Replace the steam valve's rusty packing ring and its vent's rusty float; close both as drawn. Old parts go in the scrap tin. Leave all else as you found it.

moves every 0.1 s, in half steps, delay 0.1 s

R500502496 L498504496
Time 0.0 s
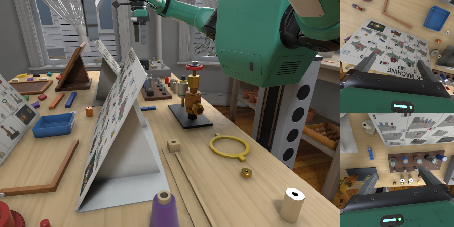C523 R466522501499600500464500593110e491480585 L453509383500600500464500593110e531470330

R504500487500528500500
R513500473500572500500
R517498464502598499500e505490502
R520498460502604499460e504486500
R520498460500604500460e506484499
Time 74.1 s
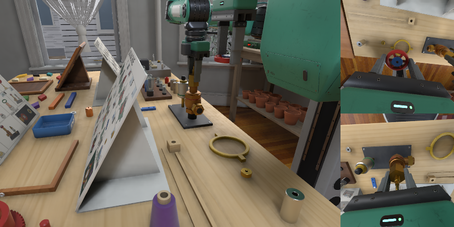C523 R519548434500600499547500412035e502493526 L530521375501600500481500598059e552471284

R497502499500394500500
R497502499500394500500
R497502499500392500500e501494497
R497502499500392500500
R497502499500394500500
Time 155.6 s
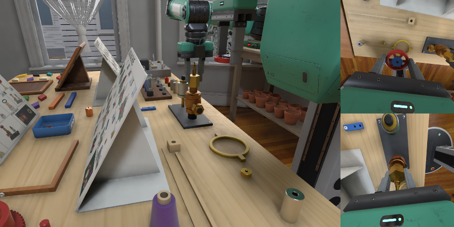C523 R519549434500600499598501517035e503488525 L530521375501600500481500598059e552472285

R497502499502614499500
R497502499502614499500
R497502499502612499500e506468499
R497502499501612497500
R497502499501614497500
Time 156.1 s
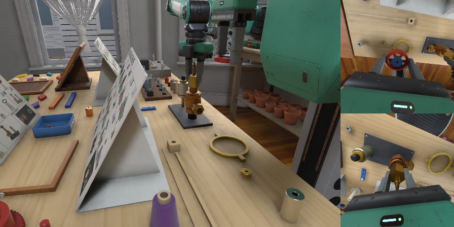C523 R519549434499600500561500421035e504484525 L530521375501600500481500598059e552471285

R497502499502614499500e507468501
R497502499502614499500
R497502499501614497500e511466499
R497502499501612497500
R497502499502612499500
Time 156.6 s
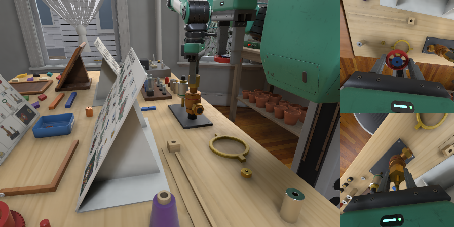C523 R519549434500600500457500410035e504479524 L530521375501600500481500598059e552472285

R497502499500588500500
R497502499500542500500
hold
hold
R497502499500498500514
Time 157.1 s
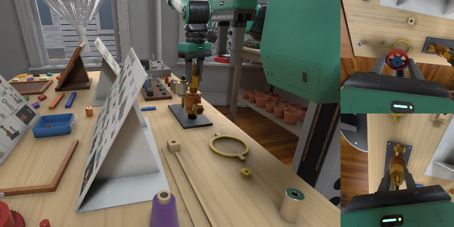C523 R519549434500600500419499442035e505477524 L530521375501600500481500598059e552472285

hold
hold
hold
R499502498499494498500
R499502498499454498500e507486501
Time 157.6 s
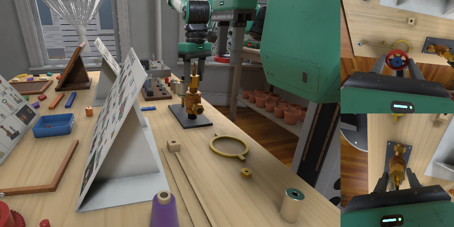C523 R519549434500600500419499441049e505477524 L530521375501600500481500598059e552471285

R496502497500412500500
R496502497500394500500
R497502499500392500500
R497502499500392500500e503498505
R497502499499392498500
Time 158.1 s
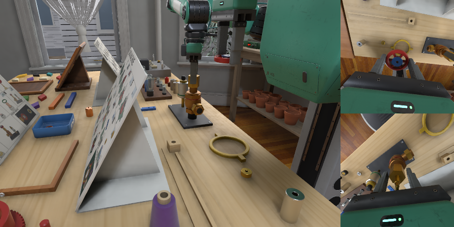C523 R519549434500600500493500400049e504481524 L530521375501600500481500598059e552471285

R497502499499392498500e504498507
R497502499500390500500
R497502499498390501500
R498504496497392499500e504496507
R497502499500392500500
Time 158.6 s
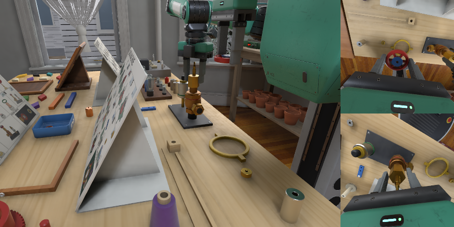C523 R519549434500600500583500444049e503485525 L530521375501600500481500598059e552471285

R497502499500392500500
R497504499499392498500
R496502497499392498500e502496504
R496502497500390500500
R499502498500390500500
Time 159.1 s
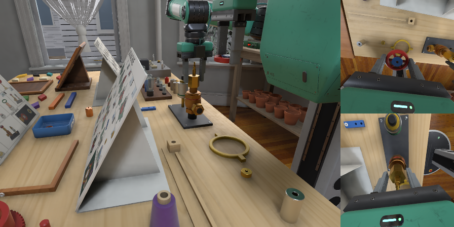C523 R519549434500600500590500543049e503488525 L530521375501600500481500598059e552471285

R499502498499392498500e502498504
R497502499499392498500
R497504499500392500500e501496502
R497504499500398500500
R496502497500438500500
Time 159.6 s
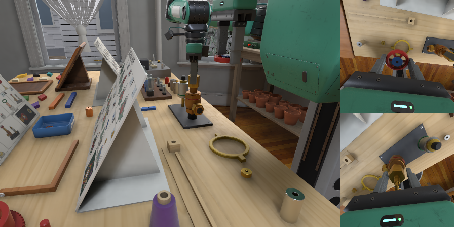C523 R519549434500600500508500600049e502491525 L530521375501600500481500598059e552471285

R496502497500480500460
R499502498500496500460
R499502498499500498460
R499502498499502498490
R499502498500508500490
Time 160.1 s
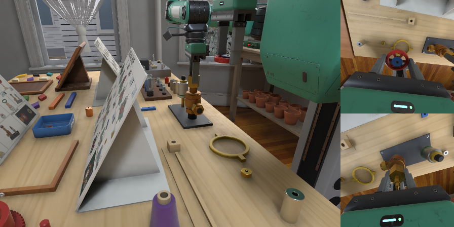C523 R519549434500600500490500599035e502493525 L530521375501600500481500598059e552471285

R497502499500546500490
R497502499500588500500e506472504
R499502498500606500500
R499502498500608500500
R499502498500608500500e505472497
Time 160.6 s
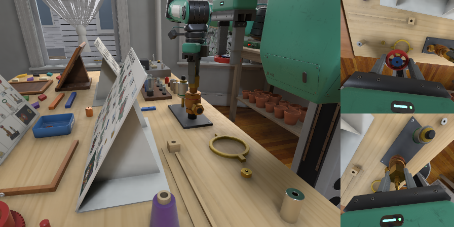C523 R519549434500600500553500585035e503491525 L530521375501600500481500598059e552472285

R499502498500608500500
R499502498502608499500
R497502499502608499500e506470499
R497502499502608499500
R497502499502608499500
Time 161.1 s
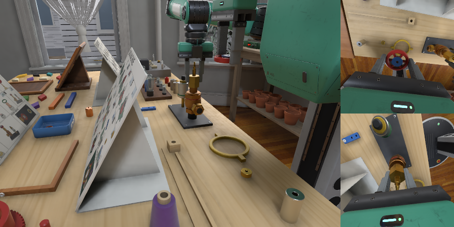C523 R519549434500600499600500497035e503487525 L530521375501600500481500598059e552472285

R497502499502608499500e505470497
R497502499502608499500
R497502499502608499500
R497502499502610499500e508468498
R497502499502610499500
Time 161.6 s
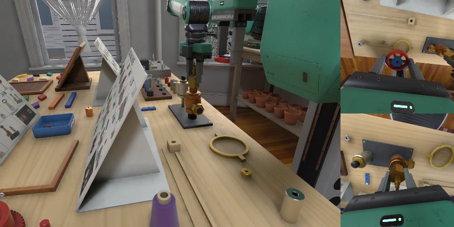C523 R519549434499600499548500412035e504484525 L530521375501600500481500598059e552471285

R497502499502608499500
R497502499501608497500e508468498
R497502499501608497500
R497502499502608499500
R497502499502600499500e510466497
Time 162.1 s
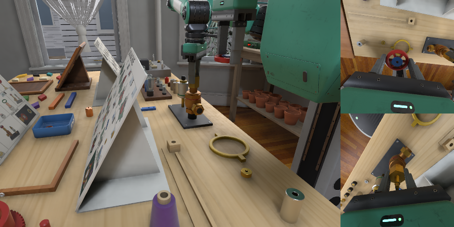C523 R519549434499600500448499414035e504479524 L530521375501600500481500598059e552471285

R497502499501562497500
R497502499501524497500
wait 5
R497500499
hold
hold
R497500499500502500514
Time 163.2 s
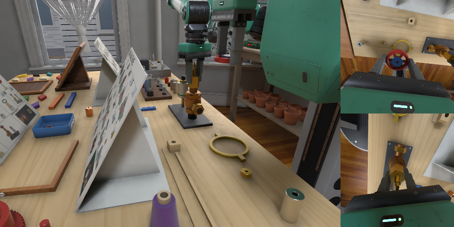C523 R519549434500600500421500439035e505477524 L530521375501600500481500598059e552471285

hold
hold
R497502499
hold
hold
R497502499500502500460
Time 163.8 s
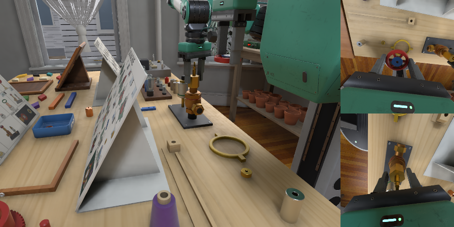C523 R519549434500600500420499440049e505477524 L530521375501600500481500598059e552471285

R497502499500500500460
R499502498501500497460
R499502498501500497490
R499502498500508500490
R499502498500522500490
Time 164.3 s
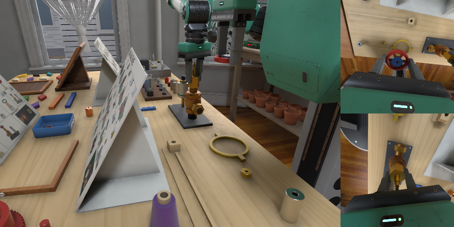C523 R519549434500600500420500440035e505477524 L530521375501600500481500598059e552471285

R499502498499524498500
R499502498499516498500
hold
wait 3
R499502498500508500519
hold
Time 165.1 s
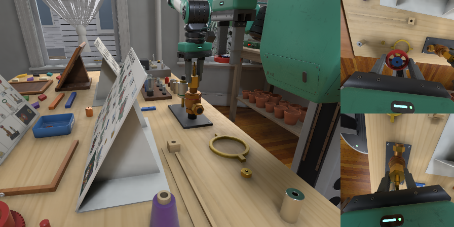C523 R519549434500600500415500447035e505477524 L530521375501600500481500598059e552471285

hold
R496502497
R495490498
R497464499
R497440499502504499500
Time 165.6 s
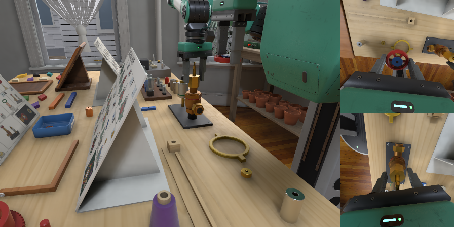C523 R519548434500600500413499450054e505476524 L530521375501600500481500598059e552471285

R496422497500508500500
R496428502499510498500
R496456509499508498500e531460520
R489488531500508500500
R480514562502510499500
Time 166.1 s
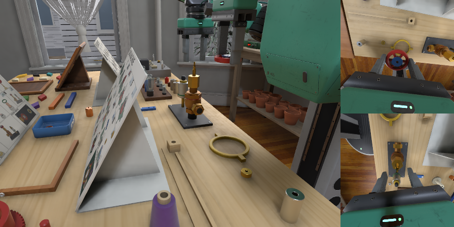C523 R519530435500600499410500456054e510468527 L531521375501600500481500598059e552471285

R474532585500510500500
R475540596500508500500
R477538586500508500500
R482530561500510500500
R488518533502508499500
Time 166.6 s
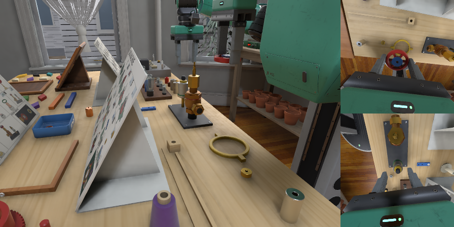C523 R513538457500600499407499464054e522479548 L530521375501600500481500598059e552471285

R494508510
hold
hold
hold
R496526500
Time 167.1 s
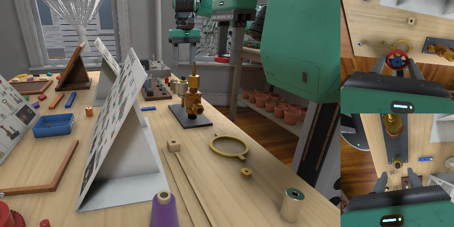C523 R512540462500600500406500467054e525482552 L530521375501600500481500598059e552471285

R495552498e509510513
R495572498e506512508
R496580497
R499568498
R499546498
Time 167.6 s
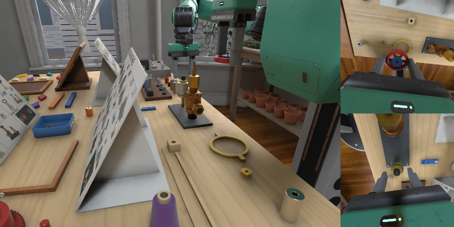C523 R512554462500600500406500467054e523486551 L530521375501600500481500598059e552472285

R499528498
R499518498
R497512499
R496508497
hold
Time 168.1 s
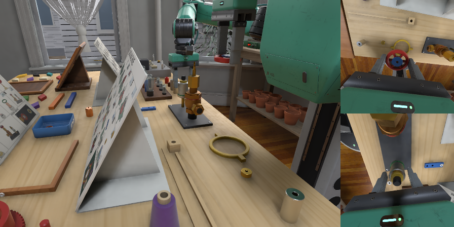C523 R512562462500600500406500467054e522490551 L530521375501600500481500598059e552472285

hold
R497502499500500500460
R497502499500500500460
R497502499500500500460
R496502497500500500490
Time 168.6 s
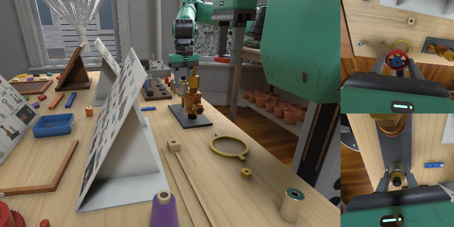C523 R512562462500600500406500467041e522490551 L530521375501600500481500598059e552472285

R496502497500500500490
R496502497500500500490
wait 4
R496502497500450500500
R496502497499400498500e514496515
R497502499499384498500
R496502500499382498500e516492514
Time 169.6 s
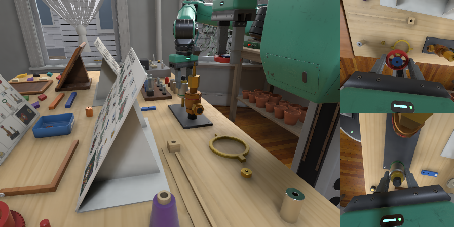C523 R512562462500600500424500435040e522490551 L530521375501600500481500598059e552472285

R495502498499382498500
R495502498500384500500e514494515
R495502498500384500500
R496502497498382501500e517496516
R496502497497384499500
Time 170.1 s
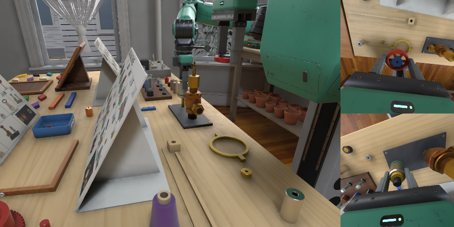C523 R512562462500600500526500403040e522490551 L530521375501600500481500598059e552471285

R496502497497384499500e517496516
R496502497497382499500
R496502497497382499500e517494511
R496502497499384498500
R496502497499384498500
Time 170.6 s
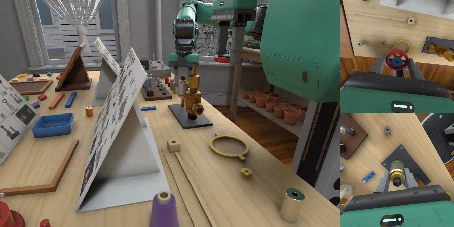C523 R512562462499600500598501482040e522490551 L530521375501600500481500598059e552471285

R496502497499384498500e515496517
R496502497499384498500
R496502497499382498500e515492512
R497502499499382498500
R497502499499384498500
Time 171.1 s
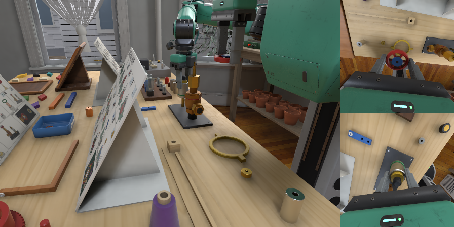C523 R512562462499600500559501581040e522491551 L530521375501600500481500598059e552471285

R497502499499384498500e515494512
R497502499499384498500
R497502499499384498500
R497502499499382498500e515494512
R497502499499390498500
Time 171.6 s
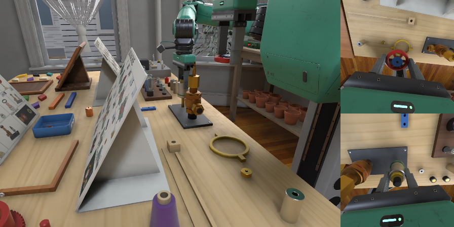C523 R512562462500600500453500588040e522492551 L530521375501600500481500598059e552471285

R497502499499434498500
R497502499499478498500
hold
hold
R497502499499500498511
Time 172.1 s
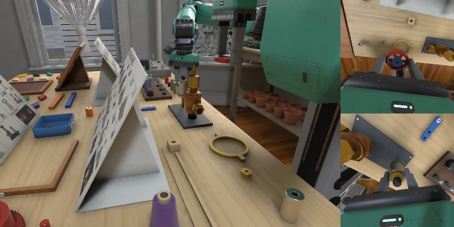C523 R512562462500600500415500552040e522491551 L530521375501600500481500598059e552472285

hold
hold
R499502498500502500500
R499502498500510500500
R499502498500550500500
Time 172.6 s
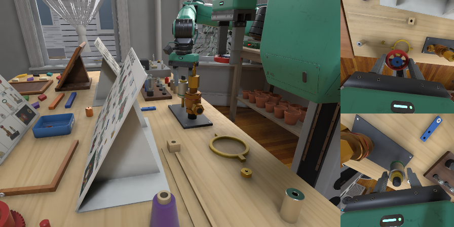C523 R512562462500600500415500552051e522491551 L530521375501600500481500598059e552472285

R496502497502594499500e512490510
R496502497502612499500
R496502497500616500500e514490511
R499504498500618500500
R500502500500618500500
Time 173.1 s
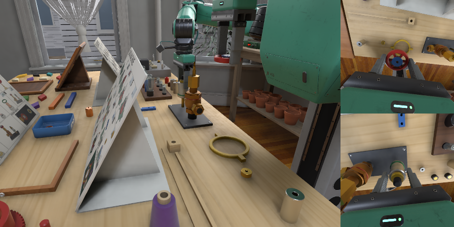C523 R512562462500600500480500598051e522491551 L530521375501600500481500598059e552472285

R497502499500616500500e516492514
R496502497500616500500
R496502497502616499500
R497504499502616499500e514494513
R497504499500616500500
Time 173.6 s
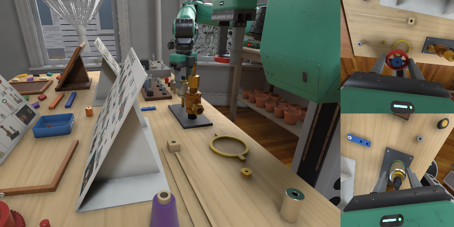C523 R512561462500600500580500560051e522491551 L530521375501600500481500598059e552471285

R499502498500618500500e516490514
R499502498500618500500
R499502498500616500500e516494514
R497502499500616500500
R496502497502616499500e514490513
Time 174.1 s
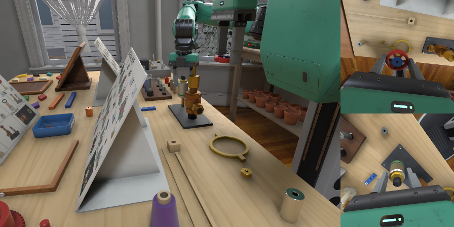C523 R512562462500600500589500454051e522490551 L530521375501600500481500598059e552471285

R496502497502616499500
R496502497502616499500e514492513
R497502499500618500500
R499502498500618500500e516490510
R499502498502616499500
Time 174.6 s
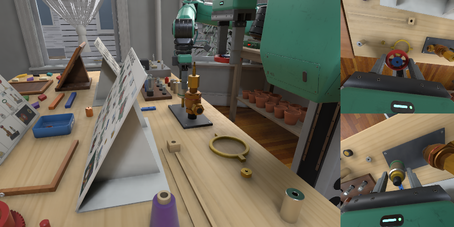C523 R512562462500600499496499400051e522490551 L530521375501600500481500598059e552471285

R496502497502616499500
R497504499502616499500e514494513
R497502499502608499500
R498502496500566500500
R499504498500522500460
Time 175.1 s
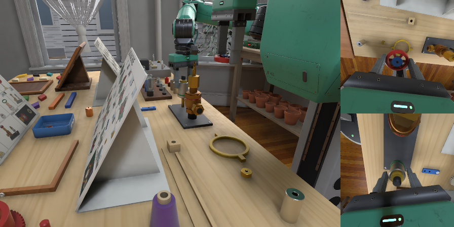C523 R512561462500600500409500457051e522490551 L530521375501600500481500598059e552471285

R497502499500504500460
R497502499500500500460
R497502499500500500490
R497502499500492500490
R497502499500450500490e515490512
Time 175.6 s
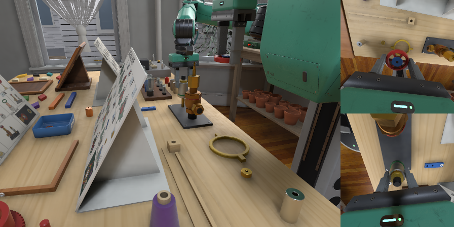C523 R512562462500600500406500466040e522490551 L530521375501600500481500598059e552471285

R497502499500404500500
R497502499500386500500
R497502499500384500500e514492511
R497502499500384500500
R497502499500384500500
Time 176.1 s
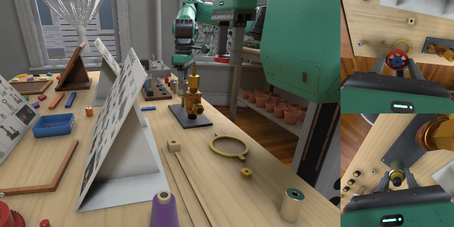C523 R512562462500600500471500404040e522490551 L530521375501600500481500598059e552471285

R497502499499384498500e515496517
R497502499499382498500
R497502499497382499500e517494511
R497502499497384499500
R497502499497384499500
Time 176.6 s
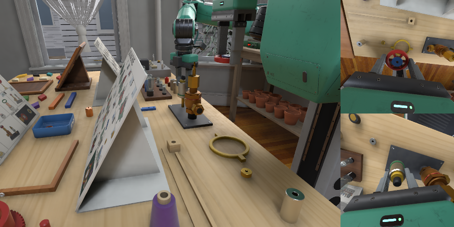C523 R512562462500600500574500433040e522490551 L530521375501600500481500598059e552471285

R497502499499384498500e515492512
R497502499499384498500
R497502499499382498500
R497500499499382498500e514494511
R497500499499384498500
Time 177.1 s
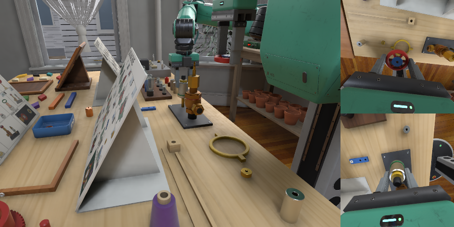C523 R512562462500600500593500537040e522491551 L530521375501600500481500598059e552472285

R497502499500384500500
R497500499500382500500e514492511
R497502499500382500500
R497502499500384500500
R497502499499384498500e514494515
